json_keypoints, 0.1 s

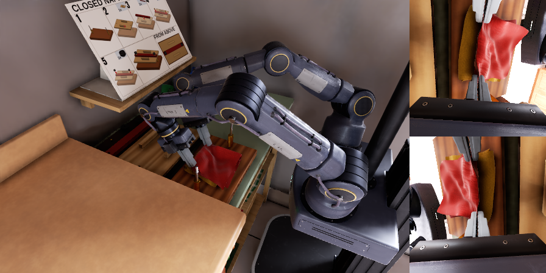R 486 112 69, -49 17 -85, 86 -2 -50, 2. L 487 230 68, -51 -8 -86, -86 2 51, 2. Base. Camera 161 797 680, 35 -71 -61, -89 -45 1
{"right": {"points": [544.9, 92.1, 171.2, 476.1, 112.6, 74.4, 494.9, 112.1, 63.4]}, "left": {"points": [547.4, 240.1, 171.2, 477.2, 230.3, 73.8, 495.9, 229.9, 62.7]}, "base": [0.0, 0.0, 0.000]}

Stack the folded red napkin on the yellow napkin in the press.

{"right": {"points": [551.0, 91.2, 164.1, 481.2, 111.9, 68.1, 498.3, 111.5, 57.7]}, "left": {"points": [553.6, 240.0, 163.9, 481.9, 230.4, 67.6, 499.9, 230.1, 56.6]}}
